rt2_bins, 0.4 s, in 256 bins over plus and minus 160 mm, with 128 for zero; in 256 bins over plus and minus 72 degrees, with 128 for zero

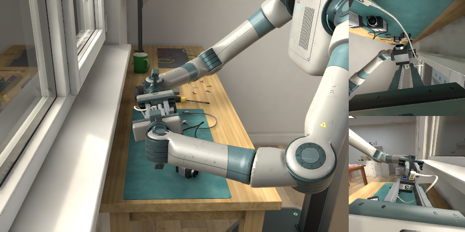R 584 126 115, -8 99 -7, 99 7 -16, 44. L 602 130 157, 5 -100 -7, 98 6 -17, 23. Base. Camera 606 1150 611, -6 -91 -42, -100 5 3

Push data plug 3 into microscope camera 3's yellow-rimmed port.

0 128 128 126 128 128 128 188 131 125 144 128 128 128 209 128 128 128
